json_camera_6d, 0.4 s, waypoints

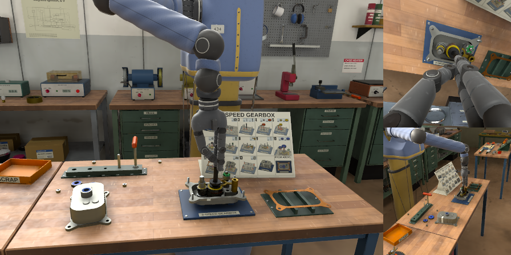R 60 108 920, 5 94 33, 95 -14 27, 0, tips 0 22 172, 15 27 192, -15 28 192. Base. Camera 552, 2 -95 -31
{"arm": {"position": [0.060, 0.108, 0.920], "rotation": [-0.301, -0.302, 0.904, 0.952, -0.141, 0.270], "gripper": 0.000, "thumb": [0.000, 0.022, 0.172], "index": [0.015, 0.027, 0.192], "middle": [-0.015, 0.028, 0.192]}, "base": [0.000, 0.000, 0.000]}

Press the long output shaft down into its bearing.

{"arm": {"position": [0.058, 0.115, 0.922], "rotation": [-0.300, -0.297, 0.906, 0.953, -0.124, 0.275], "gripper": 0.000, "thumb": [0.000, 0.044, 0.152], "index": [0.015, 0.004, 0.188], "middle": [-0.015, 0.017, 0.191]}, "base": [0.000, 0.000, 0.000]}
